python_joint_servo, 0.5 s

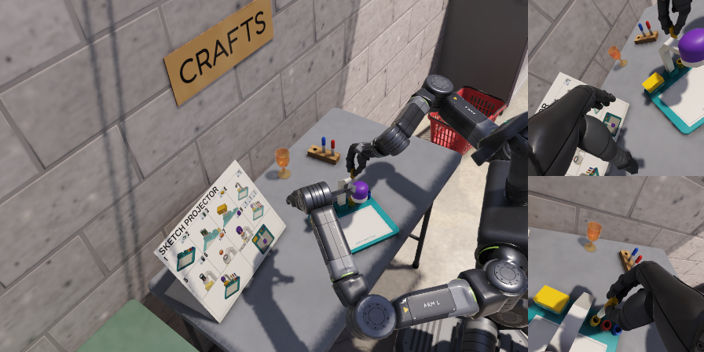R joints 113 38 -89 118 65 -102 123, 510 -137 182, 18 18 -97, 73 -68 1, 8, tips 15 33 124, 23 56 126, 6 56 125, -10 40 63, -20 38 55. L joints 104 41 -68 89 94 -78 -1, 563 143 242, 0 0 -100, -64 77 0, 96, tips 15 12 123, 21 -106 124, 4 -106 125, -13 -107 122, -28 -104 102. Torso joints 188. Base. Camera 239 937 1277, 35 -62 -70, -91 -40 -10
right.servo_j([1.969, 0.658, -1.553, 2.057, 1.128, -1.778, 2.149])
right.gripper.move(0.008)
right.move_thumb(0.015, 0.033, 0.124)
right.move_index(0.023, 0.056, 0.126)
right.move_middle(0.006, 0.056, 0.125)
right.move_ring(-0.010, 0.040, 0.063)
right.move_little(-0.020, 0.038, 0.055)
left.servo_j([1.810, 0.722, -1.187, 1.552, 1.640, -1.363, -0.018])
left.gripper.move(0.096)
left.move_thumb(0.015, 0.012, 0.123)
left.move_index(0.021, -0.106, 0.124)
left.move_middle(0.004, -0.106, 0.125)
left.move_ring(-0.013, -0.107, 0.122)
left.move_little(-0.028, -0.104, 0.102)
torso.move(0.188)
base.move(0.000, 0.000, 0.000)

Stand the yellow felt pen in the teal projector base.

right.servo_j([1.899, 0.659, -1.591, 2.093, 1.050, -1.751, 2.193])
right.gripper.move(0.000)
right.move_thumb(0.016, 0.044, 0.120)
right.move_index(0.022, 0.049, 0.123)
right.move_middle(0.006, 0.050, 0.123)
left.servo_j([1.810, 0.722, -1.187, 1.553, 1.640, -1.363, -0.018])
